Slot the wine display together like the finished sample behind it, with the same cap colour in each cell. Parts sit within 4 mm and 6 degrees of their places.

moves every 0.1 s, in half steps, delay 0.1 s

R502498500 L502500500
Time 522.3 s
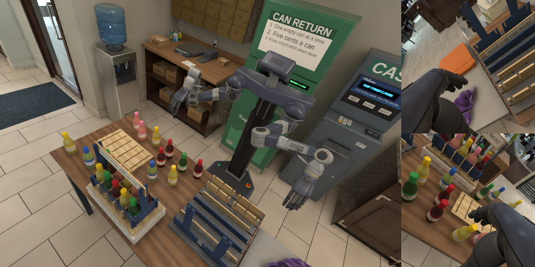C543 R498687499500600500437500423096t515488623i521606624m504606625r487607622l472604602e518701560 L636693364500600500563500577096t515512623i521394624m504394625r487393622l472396602e607667433

R502496500 L502496500
R504488502e500490500 L504488502e500490500
R504476502e500478500 L504478502e500478500
R502466502e500468498 L504468500e500468500
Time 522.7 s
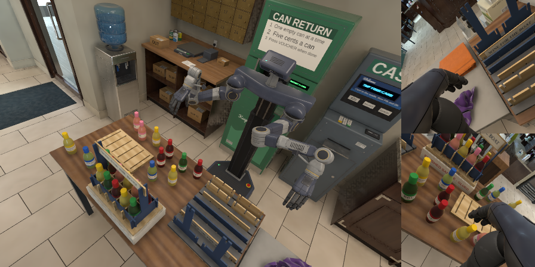C543 R498686499500600500437500423096t515488623i521606624m504606625r487607622l472604602e518700560 L636692364500600500563500577096t515512623i521394624m504394625r487393622l472396602e607666433

R502458500e498460498 L502460500e500462500
R504450500e496454496 L502452500e502458498
R504450500e496452496 L502450502e502456498
R502456500e498458498 L504454502e500458500
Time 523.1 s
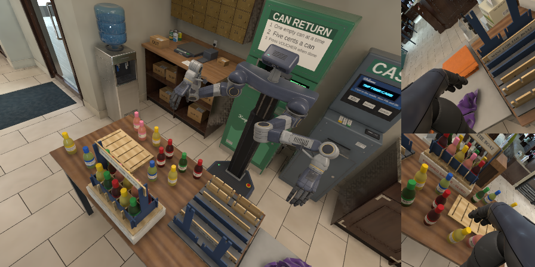C543 R498676499500600500437500423096t515488623i521606624m504606625r487607622l472604602e518691559 L636683364500600500563500577096t515512623i521394624m504394625r487393622l472396602e607658433

R502460500e500460498 L504460502e500462500
R502458502e500460500 L502460500e500462500
R504458502e500460500 L502458500e500460500
R504460500e500462498 L504460500e500462500
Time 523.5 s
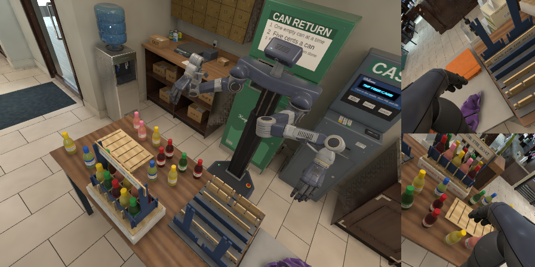C543 R498666499500600500437500423096t515488623i521606624m504606625r487607622l472604602e517681559 L636672364500600500563500577096t515512623i521394624m504394625r487393622l472396602e607648433

R504460500e500460498 L504460500e500462500
R502458500e500460498 L502460502e500460500
R502456502e500458498 L502458502e500458500
R502458502e500458500 L502458502e500458500
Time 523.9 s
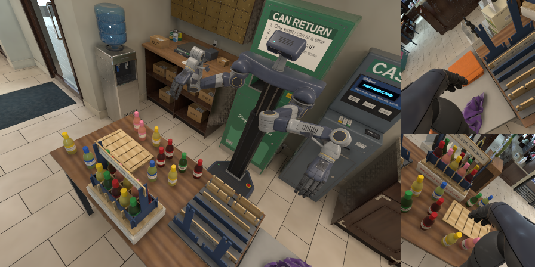C543 R498656499500600500437500423096t515488623i521606624m504606625r487607622l472604602e517672559 L636663364500600500563500577096t515512623i521394624m504394625r487393622l472396602e607639433

R504458502e500460500 L504458500e500460500
R504460500e500460498 L504460500e500462500
R504458500e500460498 L504460500e500462500
R502456500e500458498 L502458500e500460500
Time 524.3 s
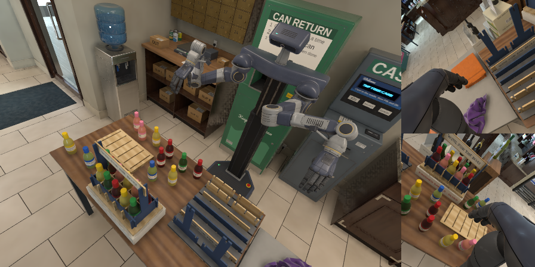C543 R498648499500600500437500423096t515488623i521606624m504606625r487607622l472604602e517663559 L636654364500600500563500577096t515512623i521394624m504394625r487393622l472396602e607630433

R502454500e500456498 L502456502e500458500
R504456502e500458500 L504458502e500458500
R504464502e502464500 L504464502e500462500
R504472500e506472501 L504472500e498468502
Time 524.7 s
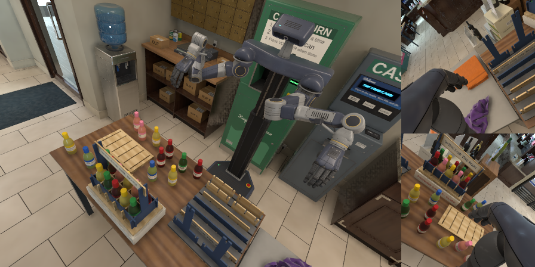C543 R498638499500600500437500423096t515488623i521606624m504606625r487607622l472604602e517653559 L636645364500600500563500577096t515512623i521394624m504394625r487393622l472396602e607621433

R502482500e504482500 L502482500e500480502
hold
hold
hold
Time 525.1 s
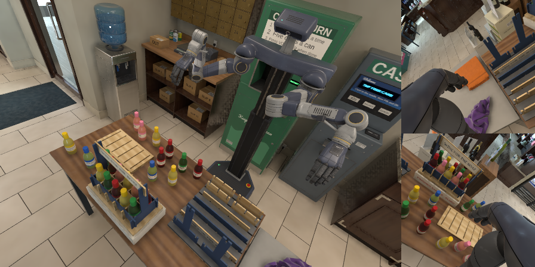C543 R498635499500600500437500423096t515488623i521606624m504606625r487607622l472604602e518649560 L636642364500600500563500577096t515512623i521394624m504394625r487393622l472396602e607616433

hold
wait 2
Rr500498500
Ri501500500m501500500r500475500l501490505
Ri502500500m502500500r501445484l504460505
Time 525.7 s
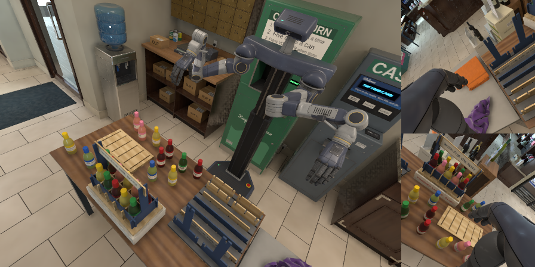C543 R498635499500600500437500423096t515488623i521606624m504606625r487606622l472604602e518649560 L636642364500600500563500577096t515512623i521394624m504394625r487393622l472396602e607616433

Rr502440459l507438484
Ri502500500r503460446l506447457
Rr502485464l503474455
Rr501498486l500497472
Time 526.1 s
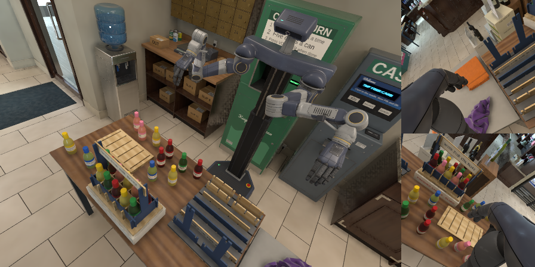C543 R498635499500600500437500423096t515488623i523605624m506606625r489546595l477551600e518649560 L636642364500600500563500577096t515512623i521394624m504394625r487393622l472396602e607616433

Rr500500498l500500493
Rr500501496l500500496 L506502503
L511512511498500502500
Rr500500498l501500498 L518526520493498505500
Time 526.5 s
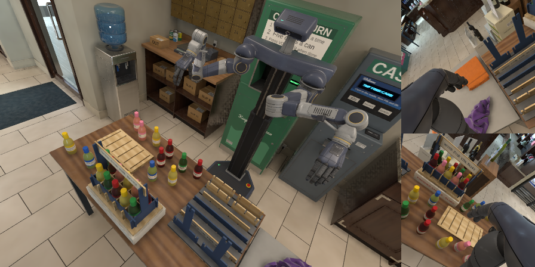C543 R498635499500600500437500423096t515488623i524605624m506606625r490540569l478538562e518649560 L636642364500600500563500577096t515512623i521394624m504394625r487393622l472396602e607616433

Rr500500499l501501499 L527542531491498509500
L536554540489498509500
L542562544487498511500e493530509
L543566547487498511500e500528504
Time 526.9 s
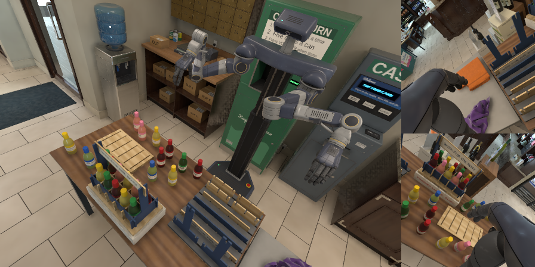C543 R498635499500600500437500423096t515488623i524605624m506606625r490540567l479539559e518649560 L641651370495600493562508578096t515512623i521394624m504394625r487393622l472396602e606622435

L540562542487498511500e504530498
R504498500 L536554538489498509500e507524495
L529542529493498507500
L518526518495498506500
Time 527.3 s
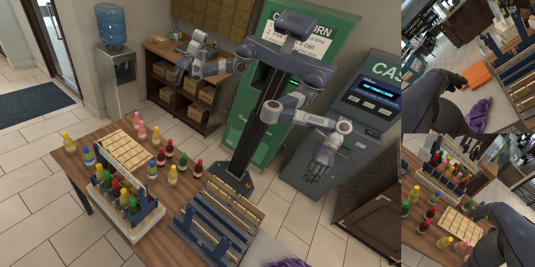C543 R498635499500600500437500423096t515488623i524605624m506606625r490540566l479539559e518649560 L649664379487598483559521578096t515512623i521394624m504394625r487393622l472396602e606628435

L509512509498500502500
hold
hold
hold
hold
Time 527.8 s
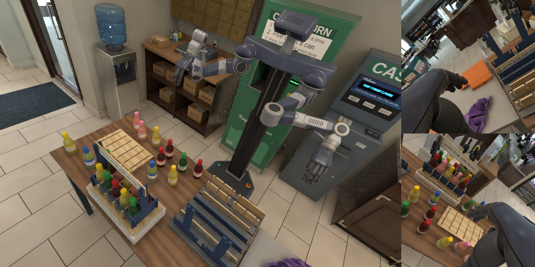C543 R498635499500600500437500423096t515488623i524605624m506606625r490540566l479539559e518649560 L651668381485597481559524577096t515512623i521394624m504394625r487393622l472396602e608630434

hold
L506498501
hold
hold
L502500502
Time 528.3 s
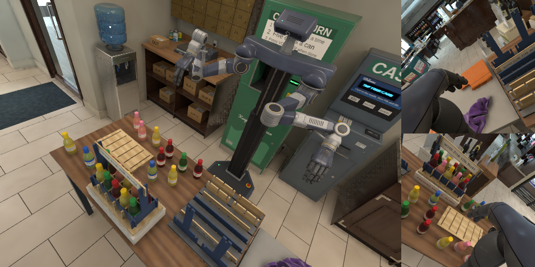C543 R498635499500600500437500423096t515488623i524605624m506606625r490540566l479539559e518649560 L652668381485597481559524577096t515512623i521394624m504394625r487393622l472396602e608630434

Le504526504
Le511566509
L504500500e519588512
Le527590513
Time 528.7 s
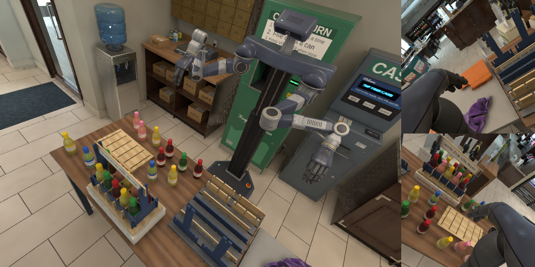C543 R498635499500600500437500423096t515488623i524605624m506606625r490540566l479539559e518649560 L651668381486597481559524577096t515512623i521394624m504394625r487393622l472396602e609636435

Le535588514
Le539582514
Le545576517
Le551572517
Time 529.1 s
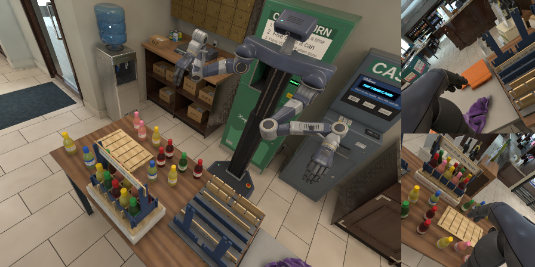C543 R498635499500600500437500423096t515488623i524605624m506606625r490540566l479539559e518649560 L652668381486597481559524577096t515512623i521394624m504394625r487393622l472396602e616656438

Le553566515
Le557562516
Le559556516
Le561548516
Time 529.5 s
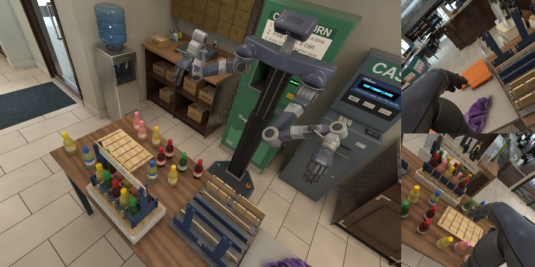C543 R498635499500600500437500423096t515488623i524605624m506606625r490540566l479539559e518649560 L652668381486597481559524577096t515512623i521394624m504394625r487393622l472396602e628671441

Le561544516
Le561538514
Le561532514
Le561528514
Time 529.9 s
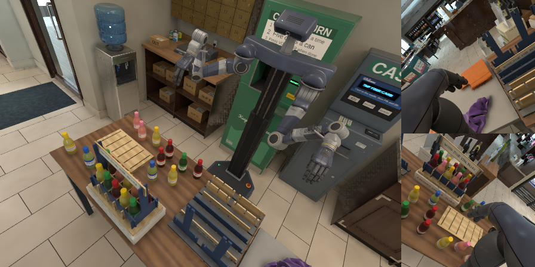C543 R498635499500600500437500423096t515488623i524605624m506606625r490540566l479539559e518649560 L652668381486597481559524577096t515512623i521394624m504394625r487393622l472396602e642681444

Le557522514
Le545516511
hold
hold
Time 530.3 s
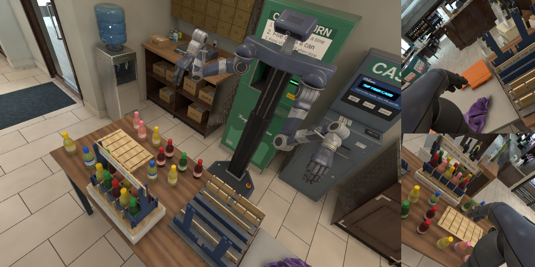C543 R498635499500600500437500423096t515488623i524605624m506606625r490540566l479539559e518649560 L652668381486597481559524577096t515512623i521394624m504394625r487393622l472396602e654685447

hold
hold
L502494500498500500500e506500499
L504490496496500500500e514500497
L507486493496498500500e519500494
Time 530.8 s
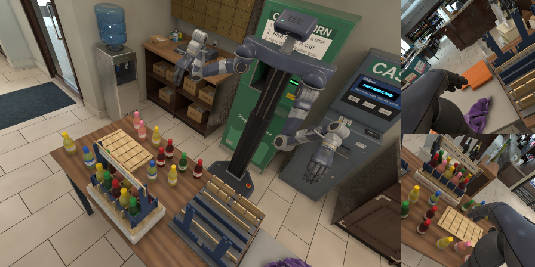C543 R498635499500600500437500423096t515488623i524605624m506606625r490540566l479539559e518649560 L652667381486597480559525577096t515512623i521394624m504394625r487393622l472396602e655686447

L505482490494498499500e525500493
L505480490492500499500e531502493
L505480490492500499500e537500494
L505480490494500499500e543500496
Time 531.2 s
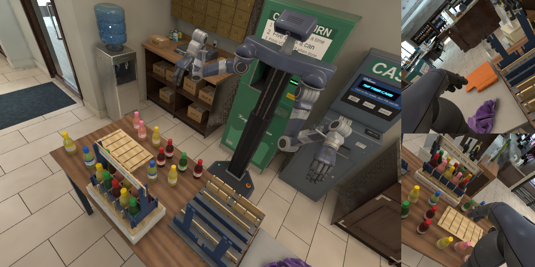C543 R498635499500600500437500423096t515488623i524605624m506606625r490540566l479539559e518649560 L652663379487596475558528576096t515512623i521394624m504394625r487393622l472396602e661686446

L505484492494500499500e546500499
L502488496494500499500e550502503
Le552500505
L500500502500500500500e551498509
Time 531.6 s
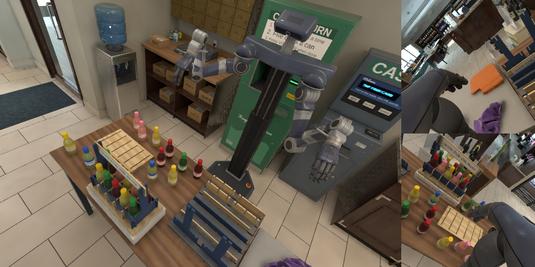C543 R498635499500600500437500423096t515488623i524605624m506606625r490540566l479539559e518649560 L653660377488595471559530575096t515512623i521394624m504394625r487393622l472396602e671686445

L500506504502500500500e551498511
L499512508504502500500e549498515
L499516510506502501500e544498519
L501518512506500503500e540496520
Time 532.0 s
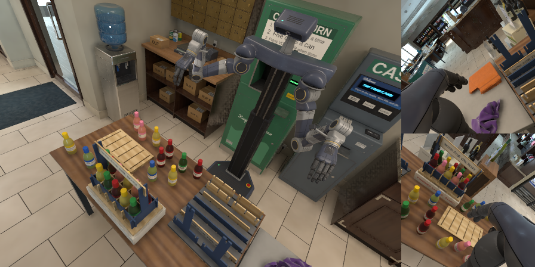C543 R498635499500600500437500423096t515488623i524605624m506606625r490540566l479539559e518649560 L652662378488596474559528575096t515512623i521394624m504394625r487393622l472396602e682685448

L501518512506500503500e534498518
L499518512508500503500e529498515
L499516512508500503500e523496512
L501512510e515498510
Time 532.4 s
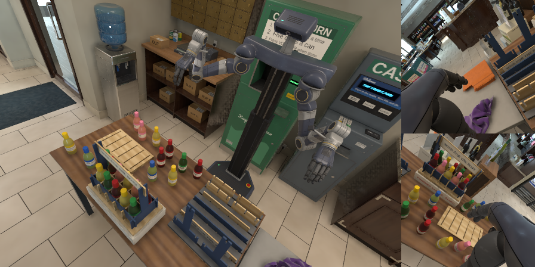C543 R498635499500600500437500423096t515488623i524605624m506606625r490540566l479539559e518649560 L651666380486597478559526577096t515512623i521394624m504394625r487393622l472396602e690685452

L501506506502500500500e509500507
hold
hold
hold
hold
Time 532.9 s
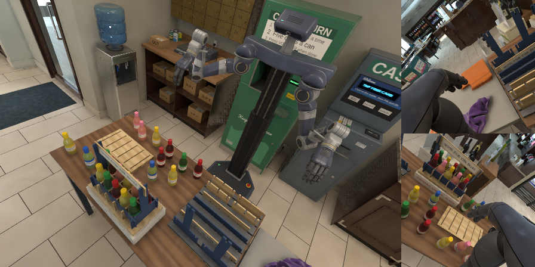C543 R498635499500600500437500423096t515488623i524605624m506606625r490540566l479539559e518649560 L651668381486597481558524578096t515512623i521394624m504394625r487393622l472396602e692685454

B504498501
B512495505
B522490510
B532486513
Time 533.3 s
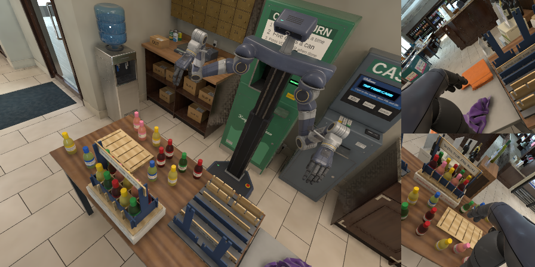C543 R497634497500600500438500422096t515488623i524605624m506606625r490540566l479539559e516649558 L651668380486597480557524578096t515512623i521394624m504394625r487393622l472396602e691685453

B540483516
B546480519
B550478521
B552478522
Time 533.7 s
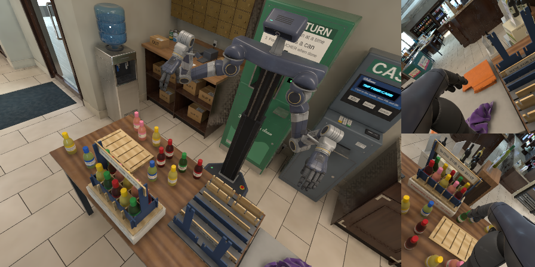C543 R479635479500600500442500419096t515488623i524605624m506606625r490540566l479539559e498649543 L639668371487597480553524581096t515512623i521394624m504394625r487393622l472396602e678685447

B552478521
B549479520
B543482518
B536485515
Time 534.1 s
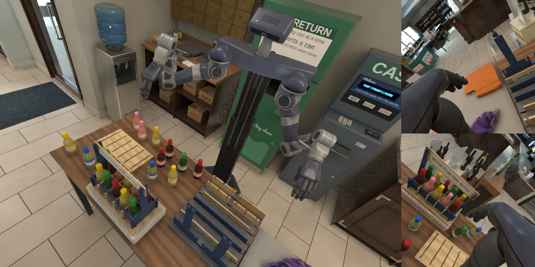C543 R463635459500600500447500415096t515488623i524605624m506606625r490540566l479539559e475649522 L629668361489597479549524584096t515512623i521394624m504394625r487393622l472396602e661685438

L508498505500500502500 B528488512
B518492508
B507496503
hold
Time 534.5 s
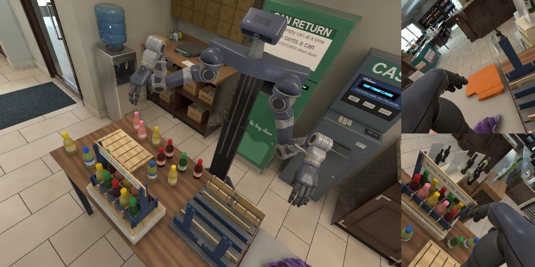C543 R452635445501600500450500413096t515488623i524605624m506606625r490540566l479539559e464649509 L622668353489597479545524586096t515512623i521394624m504394625r487393622l472396602e652685433

hold
hold
hold
hold
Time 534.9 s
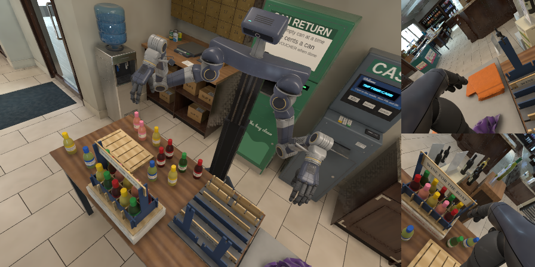C543 R454635447500600500450500414096t515488623i524605624m506606625r490540566l479539559e463649509 L624668355488597478545525586096t515512623i521394624m504394625r487393622l472396602e652685433

hold
hold
hold
hold
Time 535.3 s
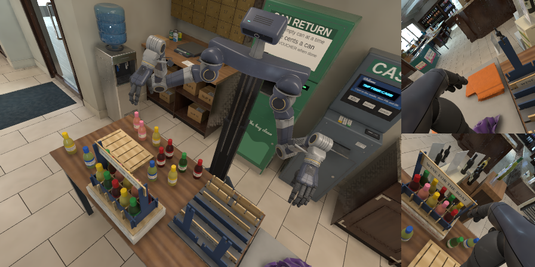C543 R453635446500600500450500413096t515488623i524605624m506606625r490540566l479539559e463649509 L623668354489597479545524586096t515512623i521394624m504394625r487393622l472396602e652685433

R519510496t500503501i500494501m500497500e501502508
R535522488500502500500t500511501i500485501m500488500e502502518
R554536481t500512501i500486501e503500526
R569546475500502500500t500513500i500489500m500488500e501494532
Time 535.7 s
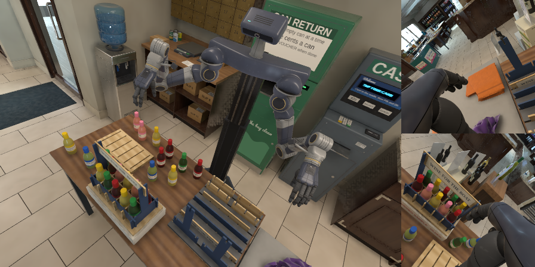C543 R458638444500600500449500414087t515494625i524595626m506599625r490540566l479539559e463649511 L623668354489597479545524586096t515512623i521394624m504394625r487393622l472396602e652685433

R579552474t500511500i500489500m500488500e497486530
R583554472498504500500t500513500i500489500m500488500e494476521
R585556471498504500500t500514500i500489500m501488500e489470507
R585556473t500512500i500488500m501488500e492486481
